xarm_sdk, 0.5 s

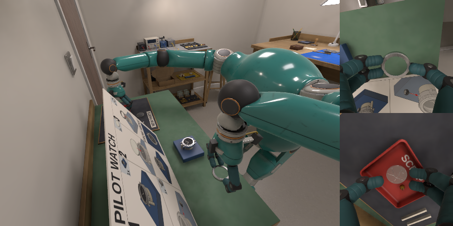R 644 -301 24, 0 0 -100, -82 57 0, 39, tips 0 -29 129, 12 28 131, -12 28 131. L 423 251 92, 0 0 -100, 20 98 0, 39, tips 0 29 130, 12 -28 130, -12 -28 131. Base. Camera 622 446 479, -26 -78 -57, -93 35 -5
right.set_servo_cartesian([644.3, -301.3, 24.4, 179.9, 0.3, -124.7])
right.set_gripper_position(265)
right.move_thumb(0.0, -28.6, 129.3)
right.move_index(11.5, 27.9, 131.0)
right.move_middle(-11.5, 27.7, 130.6)
left.set_servo_cartesian([423.2, 250.8, 91.7, 179.9, -0.1, 168.5])
left.set_gripper_position(266)
left.move_thumb(0.0, 28.6, 129.5)
left.move_index(11.5, -28.1, 130.2)
left.move_middle(-11.5, -27.9, 130.6)
base.move(0.0, 0.0, 0.0)

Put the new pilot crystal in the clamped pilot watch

right.set_servo_cartesian([629.2, -287.9, 67.1, 179.9, 0.3, -133.5])
right.set_gripper_position(269)
right.move_index(11.5, 27.8, 130.9)
right.move_middle(-11.5, 27.6, 130.4)
left.set_servo_cartesian([423.4, 250.9, 91.7, 179.9, -0.1, 168.5])
left.set_gripper_position(168)
left.move_thumb(0.0, 21.3, 127.1)
left.move_index(11.5, -22.4, 128.5)
left.move_middle(-11.5, -21.6, 128.9)
base.move(-0.1, -0.1, 0.0)
